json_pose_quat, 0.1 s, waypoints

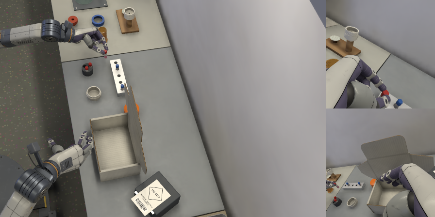R 460 -212 284, 3 85 -53, 100 -4 0, 96, tips 15 -10 124, 21 99 126, 4 104 126, -12 105 122, -28 103 103. L 649 261 102, 58 -59 -56, -72 -70 -1, 2, tips 15 -33 124, 16 -55 125, 6 -45 63, -10 -42 56, -22 -42 51. Camera 488 -866 1503, 20 49 -85, 97 -25 8
{"right": {"position": [0.460, -0.212, 0.284], "rotation": [0.338, -0.630, -0.606, -0.350], "gripper": 0.096, "thumb": [0.015, -0.010, 0.124], "index": [0.021, 0.099, 0.126], "middle": [0.004, 0.104, 0.126], "ring": [-0.012, 0.105, 0.122], "little": [-0.028, 0.103, 0.103]}, "left": {"position": [0.649, 0.261, 0.102], "rotation": [0.180, 0.812, -0.346, 0.434], "gripper": 0.002, "thumb": [0.015, -0.033, 0.124], "index": [0.016, -0.055, 0.125], "middle": [0.006, -0.045, 0.063], "ring": [-0.010, -0.042, 0.056], "little": [-0.022, -0.042, 0.051]}}

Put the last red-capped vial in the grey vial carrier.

{"right": {"index": [0.021, 0.105, 0.125], "middle": [0.004, 0.105, 0.125], "ring": [-0.013, 0.105, 0.122]}, "left": {"position": [0.601, 0.263, 0.107], "rotation": [0.186, 0.809, -0.351, 0.432], "gripper": 0.000, "thumb": [0.016, -0.045, 0.120], "index": [0.018, -0.042, 0.120], "ring": [-0.009, -0.041, 0.057], "little": [-0.021, -0.042, 0.051]}}
